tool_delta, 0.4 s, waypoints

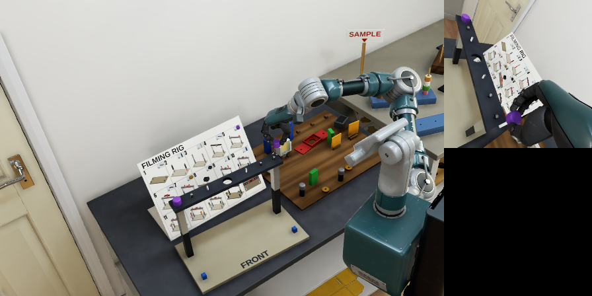R 67 995 1208, -4 100 2, -94 -4 35, 17, tips 14 30 124, 25 61 125, 7 63 126, -10 43 56, -22 42 51. Base. Camera 2085, -7 64 77, 99 11 0

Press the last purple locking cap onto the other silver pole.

R522502511499501493485t504527490i496486495m498486493r500500500l500500500 B500500500
